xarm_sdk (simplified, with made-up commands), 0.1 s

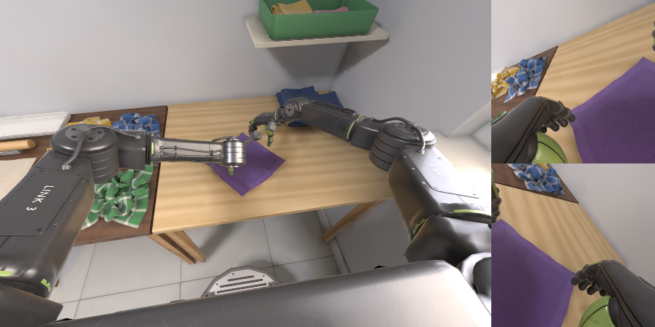R 632 -147 854, -1 8 -100, 77 63 4, 81, tips 15 -1 124, 21 95 125, 4 95 125, -13 95 122, -28 96 107. L 520 15 849, 6 -4 -100, -83 -55 -3, 80, tips 15 1 124, 21 -94 126, 4 -94 125, -12 -94 122, -28 -95 107. Base. Head -8 54. Camera 97 -12 1429, 58 -8 -81, -14 -99 0
right.set_servo_cartesian([631.7, -147.4, 853.6, 177.6, -3.8, 129.6])
right.set_gripper_position(715)
right.move_thumb(15.4, -1.2, 124.2)
right.move_index(21.0, 94.5, 125.2)
right.move_middle(4.2, 94.6, 125.4)
right.move_ring(-12.6, 94.6, 121.8)
right.move_little(-27.7, 95.5, 106.6)
left.set_servo_cartesian([520.0, 15.3, 849.4, -178.1, -3.7, -56.5])
left.set_gripper_position(710)
left.move_thumb(14.8, 1.1, 124.4)
left.move_index(21.0, -93.8, 125.5)
left.move_middle(4.0, -94.4, 125.5)
left.move_ring(-12.4, -94.5, 121.7)
left.move_little(-28.0, -94.5, 107.3)
base.move(0.0, 0.0, 0.0)
head.move(-8.0, 54.0)

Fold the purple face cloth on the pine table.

right.set_servo_cartesian([631.4, -146.1, 843.9, 177.6, -3.8, 129.6])
right.set_gripper_position(716)
right.move_thumb(15.5, -0.3, 124.3)
right.move_index(21.0, 94.5, 125.3)
right.move_middle(3.7, 94.8, 125.4)
right.move_ring(-12.6, 94.0, 121.7)
right.move_little(-27.7, 95.9, 106.6)
left.set_servo_cartesian([520.1, 15.1, 839.4, -178.1, -3.7, -56.5])
left.set_gripper_position(706)
left.move_thumb(14.8, 1.0, 124.4)
left.move_index(21.0, -94.0, 125.5)
left.move_middle(4.0, -94.5, 125.5)
left.move_ring(-12.4, -94.7, 121.7)
left.move_little(-28.0, -95.4, 107.2)
